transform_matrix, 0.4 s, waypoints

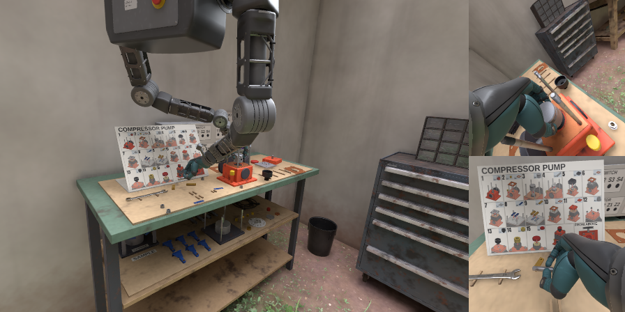R 208 122 65, -47 33 -82, 58 81 -1, 0, tips 18 35 106, 19 55 108, 6 44 68, -10 41 59. L 488 7 140, 3 -1 -100, -89 45 -3, 40, tips 15 -19 124, 24 -74 125, 6 -74 125, -10 -43 56. Base. Camera -525 -546 425, 84 48 -24, 51 -86 6
right matrix: -0.661 0.584 -0.471 0.208 0.482 0.811 0.330 0.122 0.575 -0.009 -0.818 0.065; gripper: 0.000; thumb: 0.018 0.035 0.106; index: 0.019 0.055 0.108; middle: 0.006 0.044 0.068; ring: -0.010 0.041 0.059
left matrix: -0.450 -0.892 0.027 0.488 -0.893 0.450 -0.005 0.007 -0.007 -0.027 -1.000 0.140; gripper: 0.040; thumb: 0.015 -0.019 0.124; index: 0.024 -0.074 0.125; middle: 0.006 -0.074 0.125; ring: -0.010 -0.043 0.056
base: 0.000 0.000 0.000

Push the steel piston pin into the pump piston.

right matrix: -0.289 0.854 -0.433 0.285 0.782 0.471 0.408 0.055 0.552 -0.221 -0.804 0.164; gripper: 0.001; thumb: 0.018 0.038 0.105; index: 0.020 0.052 0.106; middle: 0.006 0.044 0.067
left matrix: -0.450 -0.892 0.028 0.488 -0.893 0.450 -0.006 0.007 -0.007 -0.027 -1.000 0.140; gripper: 0.026; thumb: 0.016 -0.039 0.120; index: 0.023 -0.064 0.123; middle: 0.006 -0.065 0.122
